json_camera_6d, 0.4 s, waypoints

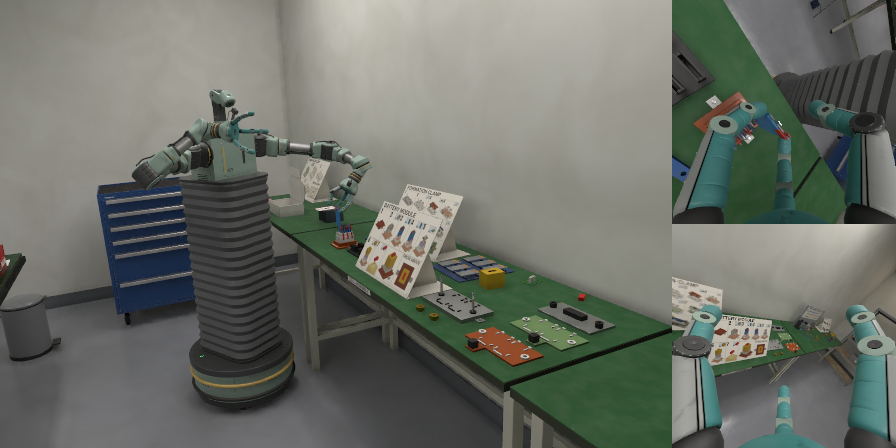R -308 -353 1971, 95 9 -29, -30 22 -93, 142, tips 0 -82 147, 71 41 147, -71 41 147. L 2 -80 2423, -53 84 -7, -75 -51 -43, 53, tips 0 40 146, 28 -16 152, -27 -15 151. Base. Camera 1504, -6 -97 -24
{"right": {"position": [-0.308, -0.353, 1.971], "rotation": [0.022, -0.972, -0.233, -0.301, 0.216, -0.929], "gripper": 0.142, "thumb": [0.000, -0.082, 0.147], "index": [0.071, 0.041, 0.147], "middle": [-0.071, 0.041, 0.147]}, "left": {"position": [0.002, -0.080, 2.423], "rotation": [0.397, 0.173, -0.901, -0.746, -0.510, -0.427], "gripper": 0.053, "thumb": [0.000, 0.040, 0.146], "index": [0.028, -0.016, 0.152], "middle": [-0.027, -0.015, 0.151]}, "base": [0.000, 0.000, 0.000]}

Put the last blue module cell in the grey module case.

{"right": {"position": [-0.307, -0.353, 1.971], "rotation": [0.021, -0.972, -0.233, -0.301, 0.216, -0.929], "gripper": 0.142, "thumb": [0.000, -0.082, 0.147], "index": [0.071, 0.041, 0.147], "middle": [-0.071, 0.041, 0.147]}, "left": {"position": [-0.001, -0.053, 2.445], "rotation": [0.375, -0.002, -0.927, -0.792, -0.520, -0.319], "gripper": 0.049, "thumb": [0.000, 0.040, 0.147], "index": [0.025, -0.014, 0.151], "middle": [-0.025, -0.014, 0.151]}, "base": [0.000, 0.000, 0.000]}
